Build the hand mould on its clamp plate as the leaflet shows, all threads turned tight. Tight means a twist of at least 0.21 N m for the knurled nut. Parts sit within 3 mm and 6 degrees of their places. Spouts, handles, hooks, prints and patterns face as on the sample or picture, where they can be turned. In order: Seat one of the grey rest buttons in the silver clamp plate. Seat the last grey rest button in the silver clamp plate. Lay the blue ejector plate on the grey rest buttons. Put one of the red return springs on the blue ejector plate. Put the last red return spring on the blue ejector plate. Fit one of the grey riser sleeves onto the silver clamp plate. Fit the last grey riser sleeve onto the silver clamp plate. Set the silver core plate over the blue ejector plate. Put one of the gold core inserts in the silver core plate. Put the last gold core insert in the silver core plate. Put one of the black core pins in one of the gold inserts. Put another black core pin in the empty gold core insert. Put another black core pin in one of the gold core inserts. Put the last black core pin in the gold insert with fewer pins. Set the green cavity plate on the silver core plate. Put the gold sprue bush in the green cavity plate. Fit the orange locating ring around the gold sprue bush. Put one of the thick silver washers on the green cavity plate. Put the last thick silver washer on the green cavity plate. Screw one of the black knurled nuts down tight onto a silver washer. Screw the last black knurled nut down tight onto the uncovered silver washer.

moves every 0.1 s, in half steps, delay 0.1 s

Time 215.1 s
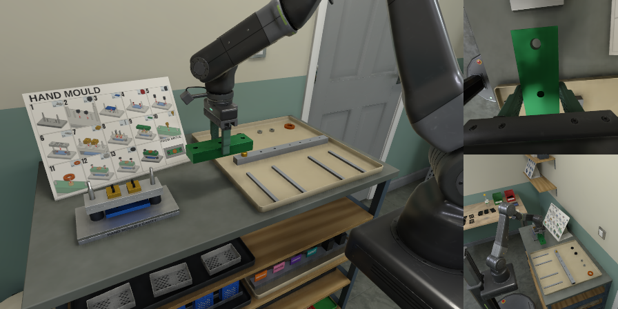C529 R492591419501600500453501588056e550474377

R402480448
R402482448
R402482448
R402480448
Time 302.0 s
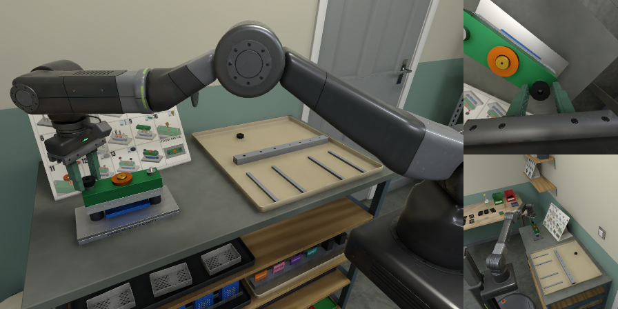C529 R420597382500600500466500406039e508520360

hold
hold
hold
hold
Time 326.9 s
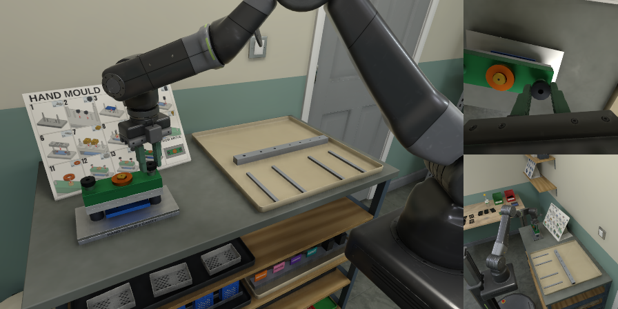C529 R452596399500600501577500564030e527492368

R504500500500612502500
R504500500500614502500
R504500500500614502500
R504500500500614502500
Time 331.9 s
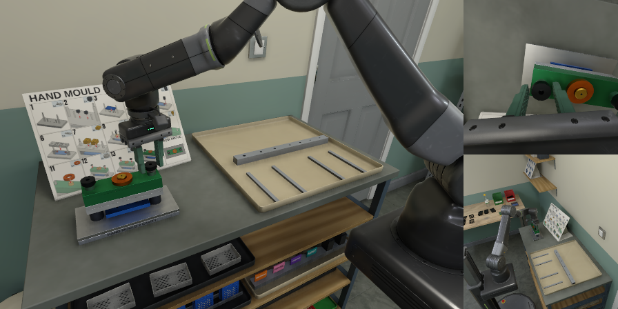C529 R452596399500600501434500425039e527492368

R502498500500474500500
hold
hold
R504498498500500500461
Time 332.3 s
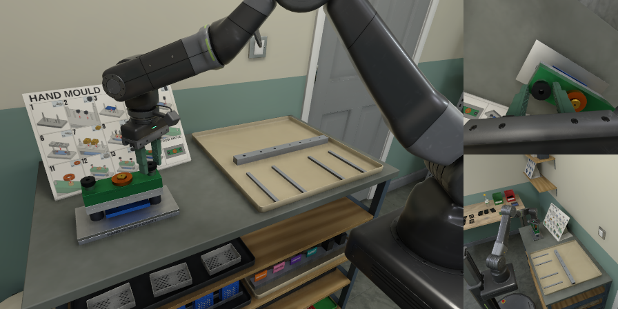C529 R452596399500600500455500410039e527492368

hold
hold
hold
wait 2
R502498500500506500500
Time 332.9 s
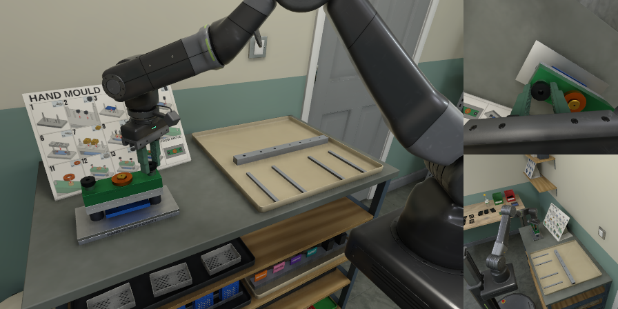C529 R452596399500600500456500410030e527492368

R502498500500526500500
R502498500500552500500
R502498500500580500500
R502498500500602500500
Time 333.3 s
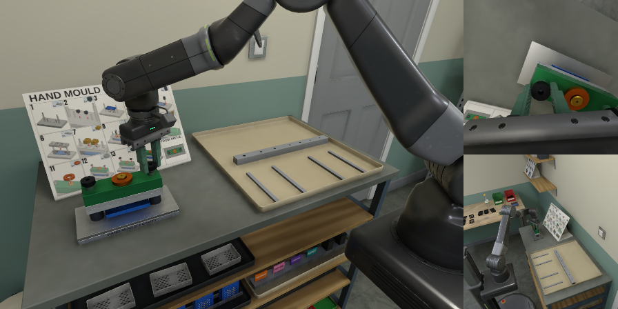C529 R452596399500600500439500421030e527492368

R502498500500610502500
R502498500500612502500
R504498502500614502500
R504498502500614502500
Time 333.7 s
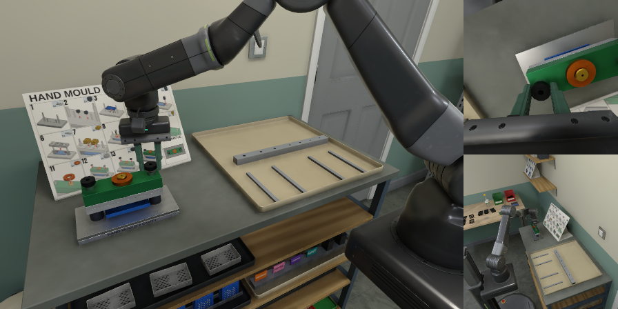C529 R452596399500600501401500485030e527492368

R504498502500614502500
R504498500500614502500
R504498500500614502500
R504498500500612502500
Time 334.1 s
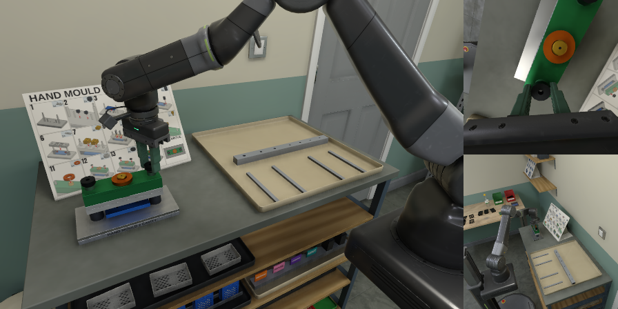C529 R451596399500600500423500564030e527492368

R504498500500612502500
R504498500500614500500
R504498500500614500500
R504498500500614500500
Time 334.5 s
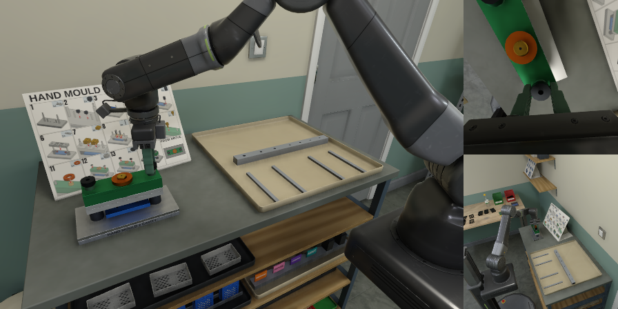C529 R451596399500600500494500600030e527492368

R504498500500614500500
R504498500500612502500
R504498500500612502500
R504498500500614500500
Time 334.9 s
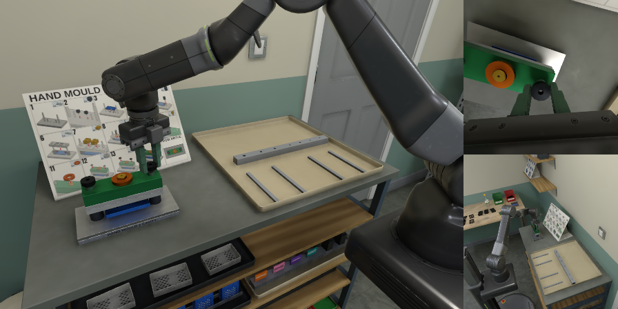C529 R451596399500600500570500572030e527492368

R504498500500614500500
R504498500500614502500
R504498500500614502500
R504498500500612502500
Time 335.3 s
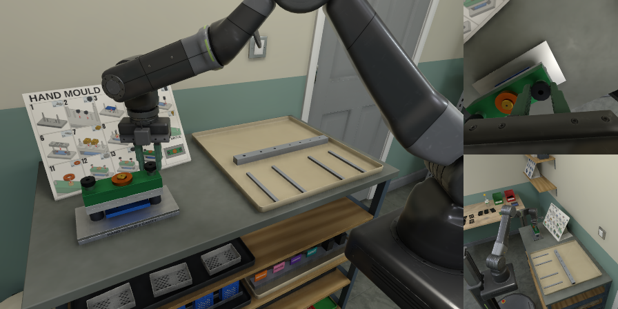C529 R452596399500600501600500497030e527492368

R504498500500612502500
R502498500500614502500
R502498500500614502500
R502498500500608502500
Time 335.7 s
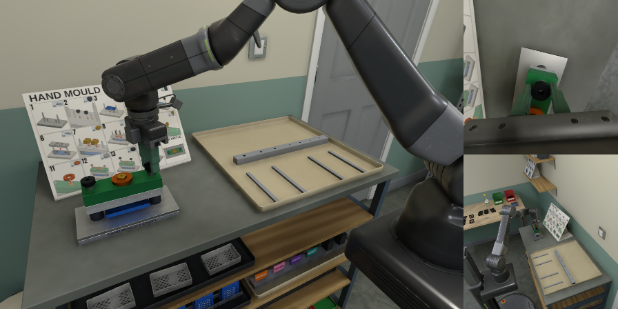C529 R452596399500600500565500424030e527492368

R502498500502584502500
R502498500502554502500
R502498500502526502500
hold
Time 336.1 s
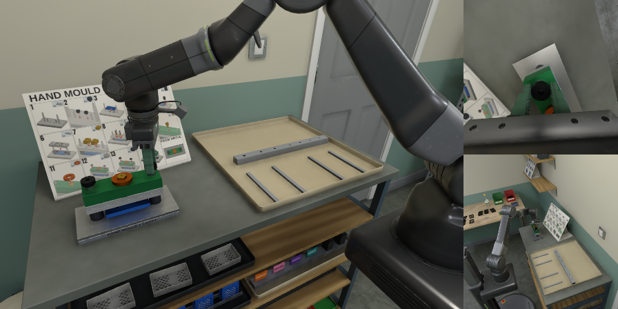C529 R452596399500600500510500400030e527492368

hold
R502498500500500500510
R502498500500500500509
hold
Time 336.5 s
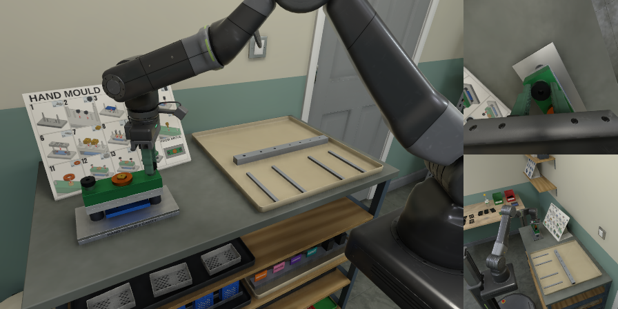C529 R452596399500600500506500400030e527492369

hold
R504498498502496500500
R504498498502474500500
R502498500500448500500
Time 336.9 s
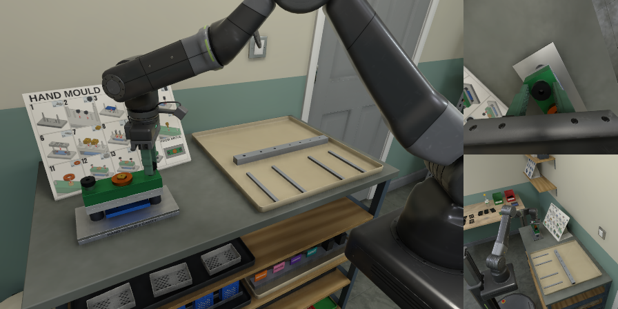C529 R452596399500600501507501400039e527492368

R502498500500420500500
R502498500500400500500
R504498498500388500500
R504498500500386500500
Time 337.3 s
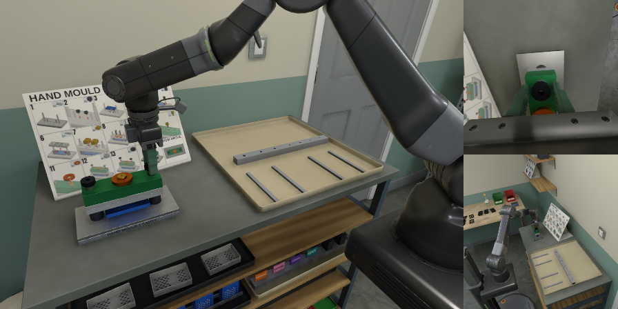C529 R452596399500600501557501418039e527492368

R502498500500388500500
R502498500500388500500
R502498498500386498500
R502498498500386498500
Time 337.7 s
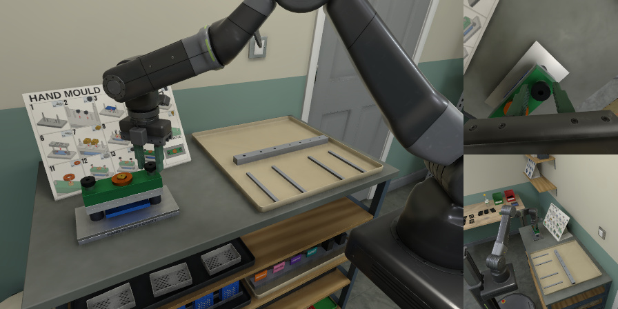C529 R452596399500600501599501486039e527492368

R502498498500386500500
R504498500500388500500
R504496500500388500500
R502498500500386500500
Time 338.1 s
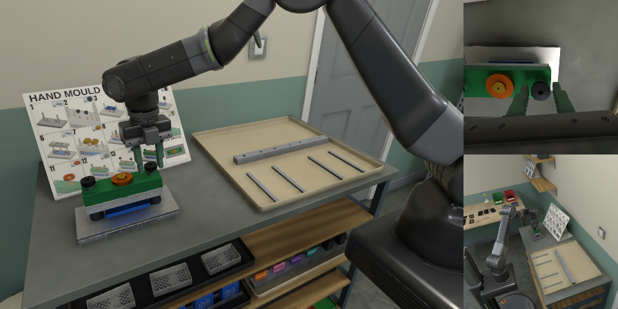C529 R452596399500600500577500564039e527492368

R502498498502386500500
R504498498502388500500
R504496498500388500500
R502498500500386500500
